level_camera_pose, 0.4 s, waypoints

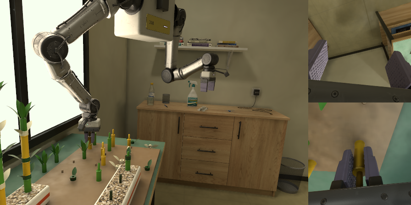R -301 383 993, 0 100 0, -99 0 -12, 17. L 322 132 1241, 0 100 0, -60 0 -80, 94. Base. Camera 441, 1 18 98, 100 -4 0
R425596498500600500401500488017 L581533560500600500440500420094 B500500500

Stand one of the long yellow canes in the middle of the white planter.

R427580494500600500401500488000
